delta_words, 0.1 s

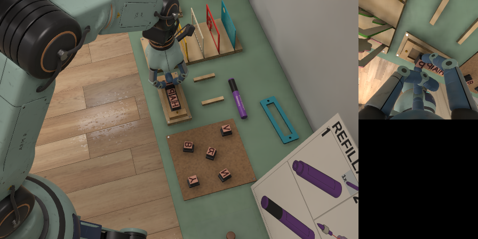R -93 910 665, 0 100 0, 26 0 -97, 26, tips 0 28 102, 16 8 147, -16 8 147. Base. Camera 963, -6 86 51, 100 7 0

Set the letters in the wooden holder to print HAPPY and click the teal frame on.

R right 1 down 2 close 15t500500500i491499496m509499496
